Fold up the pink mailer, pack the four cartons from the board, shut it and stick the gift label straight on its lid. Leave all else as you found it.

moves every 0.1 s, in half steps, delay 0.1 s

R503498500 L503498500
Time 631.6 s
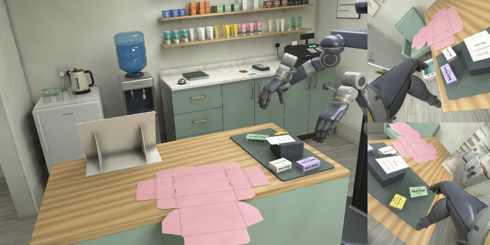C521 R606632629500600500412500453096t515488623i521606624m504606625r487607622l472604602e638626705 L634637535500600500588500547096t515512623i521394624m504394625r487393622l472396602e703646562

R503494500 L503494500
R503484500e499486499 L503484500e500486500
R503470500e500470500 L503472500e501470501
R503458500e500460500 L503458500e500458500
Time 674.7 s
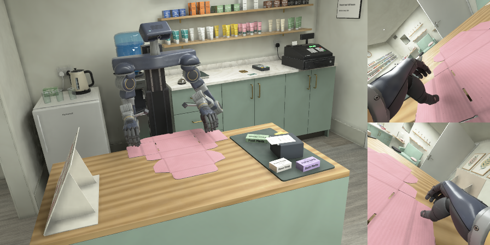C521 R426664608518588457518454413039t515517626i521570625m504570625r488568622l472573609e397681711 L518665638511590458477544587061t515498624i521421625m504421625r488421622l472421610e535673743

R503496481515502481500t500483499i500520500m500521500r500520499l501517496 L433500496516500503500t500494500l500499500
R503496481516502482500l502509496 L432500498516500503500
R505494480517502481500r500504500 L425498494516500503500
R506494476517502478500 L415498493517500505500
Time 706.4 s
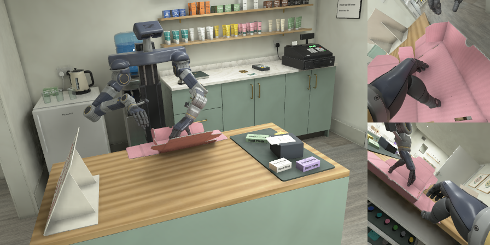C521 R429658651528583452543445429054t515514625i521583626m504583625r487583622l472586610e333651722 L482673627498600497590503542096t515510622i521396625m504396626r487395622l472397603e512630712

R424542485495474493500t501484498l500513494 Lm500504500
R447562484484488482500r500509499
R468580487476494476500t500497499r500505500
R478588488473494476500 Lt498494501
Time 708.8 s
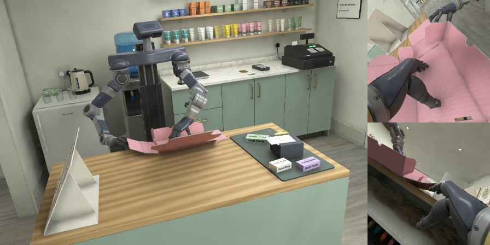C521 R410684631559550437534414463096t515488623i521601626m503609625r487607621l472603603e332655733 L482674627498600497591503542096t515511622i521396625m504396625r487395622l472397603e512630712

R503500500m501499500
hold
Rm501499501
R506486500500496503500t500501500i500503499m501497500r500498501l499500500
R511462499502490504500m501496500
R517448499504486504500t500505502i500502500m500499500r500495500l500498501
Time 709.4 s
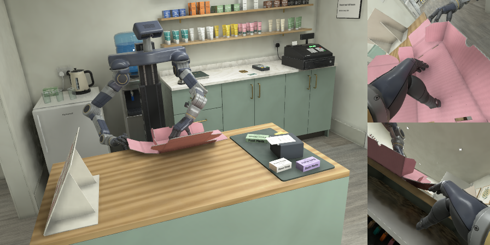C521 R410683631559551437535414463096t515488623i521601626m504606625r487607621l472603603e331654732 L482674627498600497591503542096t515511622i521396625m504396625r487395622l472397603e512630712

R520446499506484505500t500503501i500500499m500497500 Lm500502501
R521450498505482507500t500505501i500497500m500496500r500496500l500498501
R521458495505482507500t500506501i500500501m500499500r500497500
R522464493503480506500t500518502i500495502m500496500r500495500l500498501
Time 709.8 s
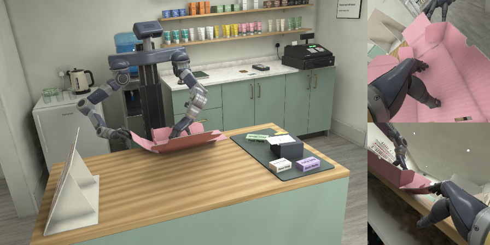C521 R414672631564555447542417465093t516493624i521599626m504602625r487602621l473599605e326642724 L482674627498600497591503542096t515511622i521396625m504396625r487395622l472397603e512630712

R522472490503478506500t501532500i500487502m500492500
R519478488503478506500t501531499i500486502m500491500r500497500
R522478488503478506500t502534494i500482500m500489500r500497500l499498501
R522478488503480506500t499483499i500502497m500495500r500493500l500494502
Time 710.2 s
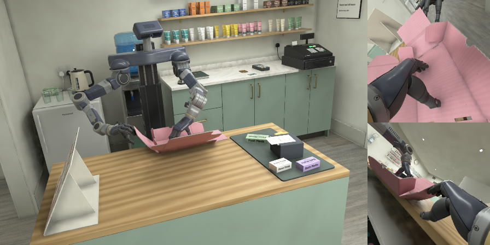C521 R419665630569559459551419470054t516521625i521586628m504594625r487597621l473597606e325629712 L482674627498600497591503542096t515511622i521396625m504396625r487395622l472397603e512630712

R522478488505480507500t498473500i500509497m500500499r500496500l500497501
R523480486505478507500t498473501i500509498m500499500r500495500l500496501
R526480483502476507500i501505499m500499500l500498501
R530480481500476506500t500501500i501499500m500497501r500495500l500496501 Lm501502501
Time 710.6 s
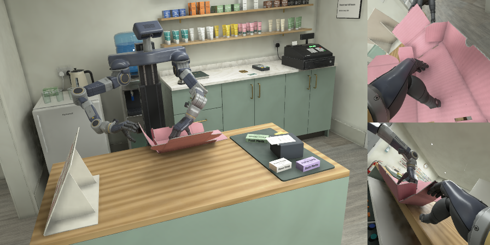C521 R423661627572564473559423477066t515507625i520587626m504589625r488591621l473592608e330618701 L482674627498600497591503542096t515511622i521396625m504396625r487395622l472397603e512630712

R534482480500478506500m500498500l500497501 Lm501502502
R521496489500492503500t500492500i500511500m500509500r500508500l499507497
R492514506500514497500t500483499i500522498m500518500r500518500l500513495e482514516
R468526520497528492500i500521498r500516500e453538552 Lm500502501
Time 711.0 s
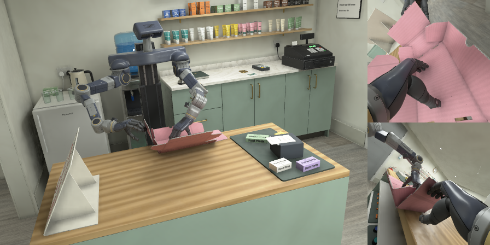C521 R429658624573566483565425485067t515506625i521587626m504588625r488589622l473590609e338613693 L482673627498600497590503542096t516511622i521396625m505396626r487395622l472397603e512630712

R464530524495534490500i500514497l500507497
R467530524495534490500i500507497
R469530523495532493500i501503498 Lm500502500
R464528522498530493500i501502499
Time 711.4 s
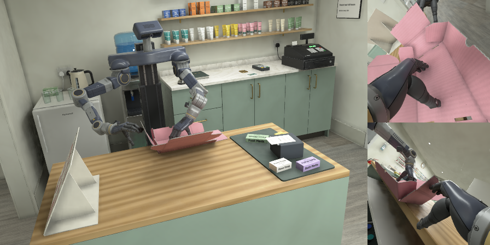C521 R422664628571560464554420473096t515490624i521608623m504604626r487604622l473602604e327625707 L482673627498600497590504543096t515511622i521396625m504396626r487395622l472397603e512630712

R456528525503524494500i501502499
R442524528510512498500i501502499
R428522532519498503500i501500500 Lm500502501
R436514526517494505500i500499500
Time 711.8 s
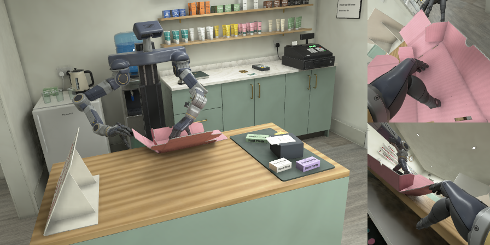C521 R411670633566559453546419463096t515490624i521606624m504604625r487605622l473602604e322634722 L482674627498600497591503542096t515511622i521396625m504396625r487395622l472397603e512630712

R468506512509496502500
hold
Ri500503499
hold
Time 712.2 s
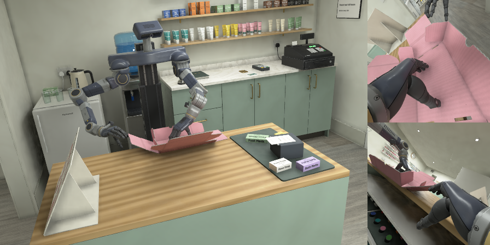C521 R402672637566563460548423458096t515490624i521601626m504604625r487605622l473602604e318626724 L482674627498600497591503542096t515511622i521396625m504396625r487395622l472397603e512630712

hold
hold
R504502498
hold
hold
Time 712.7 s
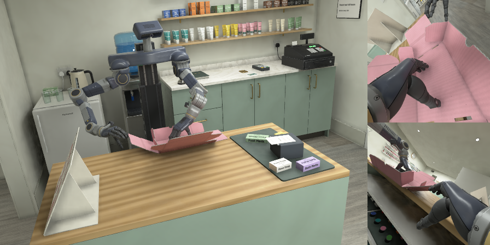C521 R403672637566563460548423458096t515490624i521602625m504604625r487605622l473602604e319626723 L482674627498600497591503542096t515511622i521396625m504396625r487395622l472397603e512630712

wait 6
R493494505515494498500 L503480506t499486504i500507501m500506500r500505500l500504502
R486486509530488497500 L503436506t500480503i500514501m500512500r500512500l500509504
R482480514534488498500 L500400506t501485501i500513500l500508504
R482480516532488497500 L499400516499498501500t501493499i500510499m500512500r500511500
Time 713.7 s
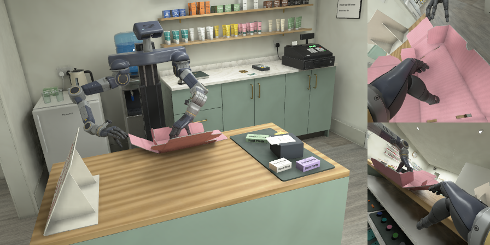C521 R401671637569567471549428452096t515490624i521602625m504604625r487605622l473602604e318619720 L482668627498600498591503542081t514499625i521403626m504402625r487401622l472401605e513628712

R482482516534486495500 L500430521502488507500t500495499i500510500m500512500r500511500l500509503
R485484514534486495500 L501466523505476512500t500496500i500505500m500503500r500508500l500509502e531516520
R485484511532488497500 L504486525506470514500t501476497i500514499m500507499r500506500l500509501
R484484512534488498500 L504492525505468515500t500497500i500502500m500502500
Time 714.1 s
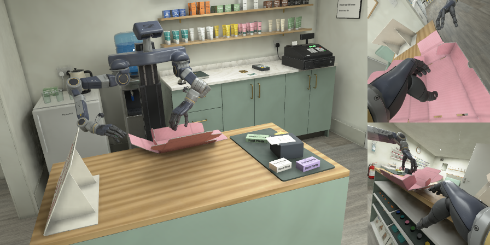C521 R397667641572569495553440440096t515490624i521602625m504604625r487605622l473602604e320605714 L482652631493600499586506551058t515489624i521416626m504415625r487415622l472412609e518627714

R482484514535486497500e517474475 L503494530505468515500t501484497i500510499m500509499l500501500
R484484512534486495500e513496480 L502496531505468515500t500512501i500495501m500501501
R484486512532486497500e512502481 L502496531505468515500i500496500
R485486514531488498500e509506484 L502496534505468515500m500497500
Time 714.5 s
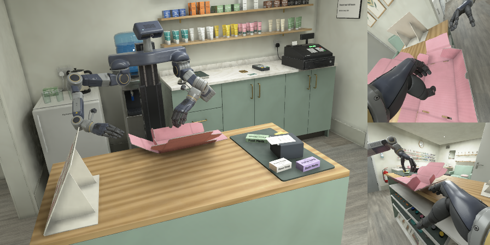C521 R393664644573565520558456431096t515490624i521602625m504604625r487605622l473602604e323599710 L482651636482598499570513570038t515476623i521424625m504421625r488417622l472415609e525636722

R492492509520494499500e505506491 L503498532505468515500
Re505502491 L503500532507468517500
R502498504 L502498534505470518500
L502498534505470515500
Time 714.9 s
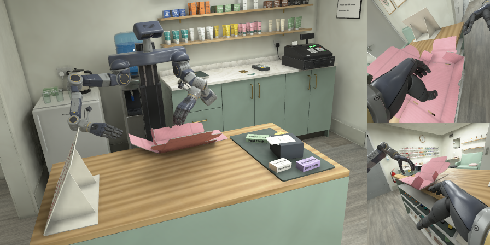C521 R391662646572560534562466429096t515490624i521602625m504604625r487605622l473602604e324599708 L481650643471596497548517586055t515488625i521418625m504418625r488417622l472415609e528646730

L500498533505468515500
L500496533505468515500
L502496531505468515500
L502498531505468515500
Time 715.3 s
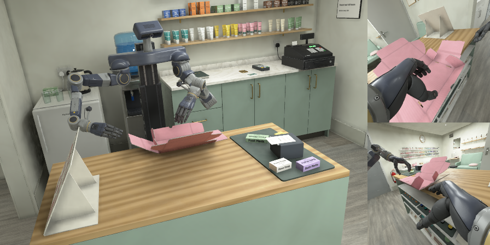C521 R391662647572561534562466429096t515490624i521602625m504604625r487605622l473602604e324599708 L481650650461592492524519595055t515488625i521418625m504418625r488417622l472415609e527654738

L502498534505468515500
L502496534505470515500
L502498534505470515500
L502500531506468514500e489524525
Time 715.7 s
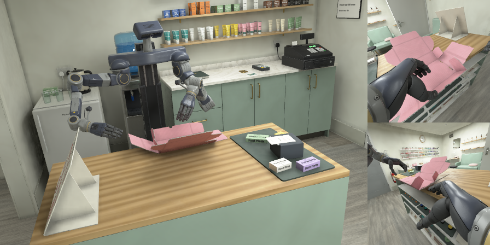C521 R391662647572561533562466429096t515490624i521602625m504604625r487605622l473602604e324599708 L481649656453587484498517599055t515488625i521418625m504418625r488417622l472415609e524661745

L500504527506470514500e487522523
R501498501 L501512520505472512500t500498500i500502500m500503500r500503500l500502500e480524525
L502534510503484508500t500493499i500503500m500501500e476526530
L504550501t500498500i500502500m500502500r500502500e478526531
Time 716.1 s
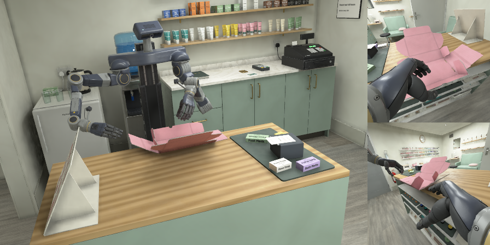C521 R391662647572561533561466429096t515490624i521602625m504604625r487605622l473602604e324599708 L481650661448582476473511596055t515488625i521418625m504418625r488418622l472416609e520667751

L504536498t500493499i500504500m500502500e487516520
L503512500500500500500t500502500i500500501m500501500
Li500499500
hold
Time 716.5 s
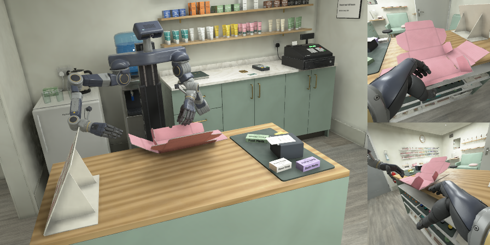C521 R391662646572561533562466429096t515490624i521602625m504604625r487605622l473602604e324599708 L481657661447581475471510595046t515482624i521422625m504421625r488420622l472417609e517670756

hold
hold
R502498504
hold
hold
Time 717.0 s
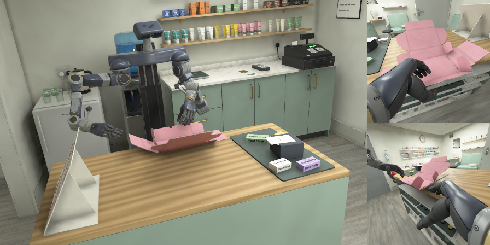C521 R391662647572561533561466429096t515490624i521602625m504604625r487605622l473602604e324599708 L481657661448582475471510595050t515486624i521420625m504421625r488420622l472417609e517670756

hold
L504528496t500497500i500501500r500502500l500502500
L505552488t500489499i500505500m500502500r500505500l500505500
L504538490t500498500i500501500m500501500r500504500
R500498503 L504510496501500501500t501487498i500507499m500505499r500505500l500505500
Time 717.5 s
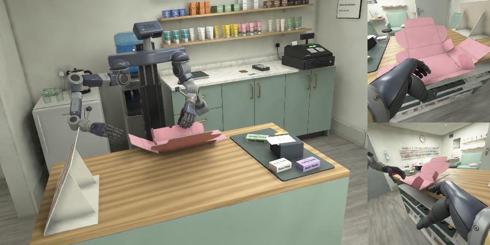C521 R391662647572561533561466429096t515490624i521602625m504604625r487605622l473602604e324599708 L482663659447582476471510595046t515482624i521421625m504421625r488422622l472420609e515672758

L503498497503500500500t500500501i500503500m500503500
L503496497503500500500t500498500i500504500m500504500r500505500l500505500
L503498497t499502501i500503501m500504501
L503498497503500503500t500498500i500504500r500505500l500505500
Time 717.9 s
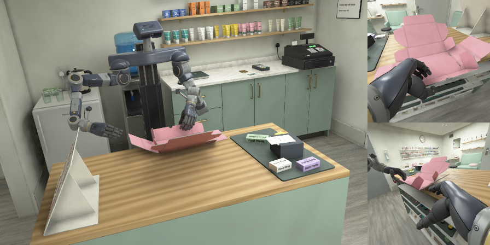C521 R391662647572561533561466429096t515490624i521602625m504604625r487605622l473602604e324599708 L482664658447582477471508595036t515477624i521426625m504425625r488427622l472425609e515672757

L503496497i500505500m500504500
L503496497503498500500t500497500i500505500m500505500r500505500l501505500
L503498497503498500500t500497500i500505500m500505500
L503498497503500500500t500497500i500505500m500505500r500505500l500505500
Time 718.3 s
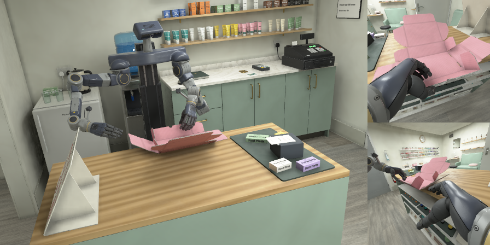C521 R391662647572561533562466429096t515490624i521602625m504604625r487605622l473602604e324599708 L482664657447582479471506595029t515475624i521432625m504430625r488432622l472430609e516670755

L504498498503500503500t500497500i500505500m500505500
L504498498503500503500t500496500i500505500m500505500r500505500l500505500
L503498497i500504500m500505500
L501498496503500500500t500496500i500505500m500505500r500505500l500505500
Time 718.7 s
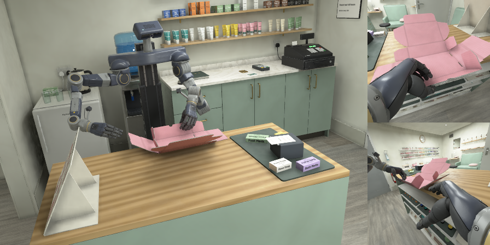C521 R391662647572561533561466429096t515490624i521602625m504604625r487605622l473602604e324599708 L483664656446582481471503596020t515472624i521438625m504436625r488437622l472435609e517669753

L503498497t500501500m500505500
L503496497501500501500t501485495i500507497m500503498r500503499l500504500
L503498497503500503500t503471488i499514494m500505497r500506498
L504498496504500501500t504462481i499518491m500507495r501507497
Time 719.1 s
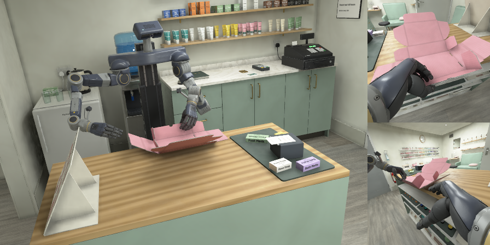C521 R391662647572561533561466429096t515490624i521602625m504604625r487605622l473602604e324599708 L483663655446582482471502596011t516469624i521444625m504442625r487440622l472441609e518668752

L506500484507500501500t504469484i499513494m500507496l501503499
L510500474509502502500i498515493m501509496r501507497l501503499
L513500468510502504500t503471485i497516493m501509497
L513500468510500504500i497518492m501509497r500505498l500501500
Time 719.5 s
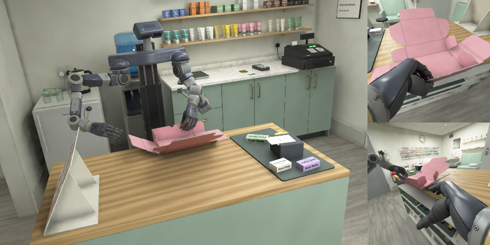C521 R391662647572561533561466429096t515490624i521602625m504604625r487605622l473602604e324599708 L484663651444582486472497596000t517460621i523448623m504444623r488443621l473443609e520665747

L510500468511500502500t502469484m500509497r500504499
L513500468511500502500
L513500468510502504500e512466465
L511502470509502502500
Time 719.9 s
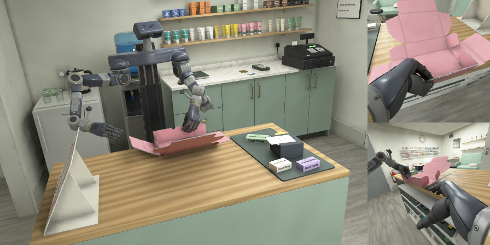C521 R391662647572561533561466429096t515490624i521602625m504604625r487605622l473602604e324599708 L486663644442581494473488595000t516460622i521448624m504445624r487444621l473444609e522659739

L509508478507500501500t505469483i499519490l500501500
L505516488
L503518497
L501516501503500500500
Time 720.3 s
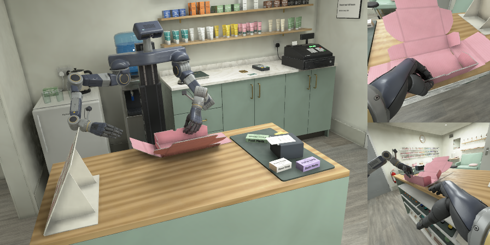C521 R391662647572561533561466429096t515490624i521602625m504604625r487605622l473602604e324599708 L488664638441581498474484595000t516460622i521448624m504446624r487445621l473445609e523654734

L501516501
R503500500
hold
hold
hold
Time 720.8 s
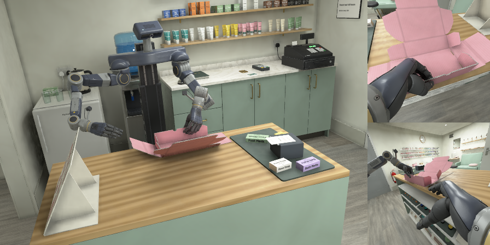C521 R391662647572561533561466429096t515490624i521602625m504604625r487605622l473602604e324599708 L488664638440580498474483595000t516460622i521448624m504447624r488445621l473445609e523654734

R501500499
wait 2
R503498500
Lt503469483r500501500l500501500
hold
L502516504 B501500500
L500516506 B502500500
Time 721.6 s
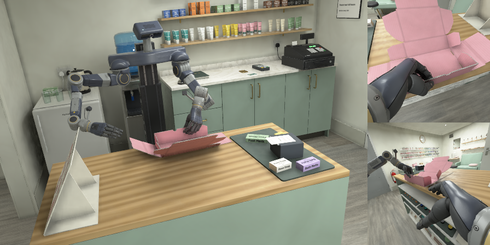C521 R391662647572561533561466429096t515490624i521602625m504604625r487605622l473602604e324599708 L488664638440580498474483595000t516460622i521448624m504447624r487445621l473446609e523654734

L500516508 B503499500
L501516511 B504499500
L499516513 B505499501
L498516514 B506499501
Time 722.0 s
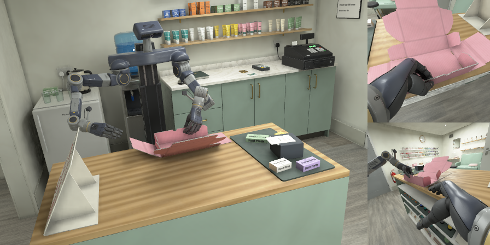C521 R391662645572561533562466429096t515490624i521602625m504604625r487605622l473602604e324599706 L488664638441580498474483595000t516460622i521448624m504447624r487445621l473446609e523655734

L498516517i499519489m500507496l500501500 B507498500
L500516518 B508498500
L498516520 B509498501
L498516523 B509498501
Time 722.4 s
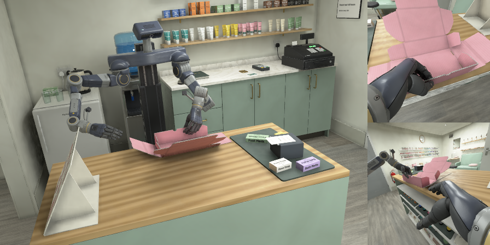C521 R391662642572561534562466429096t515490624i521602625m504604625r487605622l473602604e324599703 L488664638441580498474483595000t516460622i520449623m504447623r487445621l473446609e524656733

L498516526 B510498501
L497516527 B511498501
L499516528 B512497501
L497516530 B513497501
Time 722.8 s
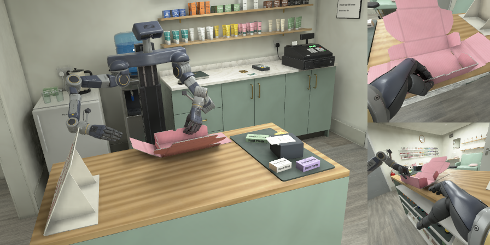C521 R392662637572561534562466429096t515490624i521602625m504604625r487605622l473602604e325599698 L488664638441580497473484595000t516460622i520448623m504447623r487445621l473446609e524659732

L497516530 B513497501
L497516533503502500500 B514497501
L496516534 B515497501
L496516534 B515497501
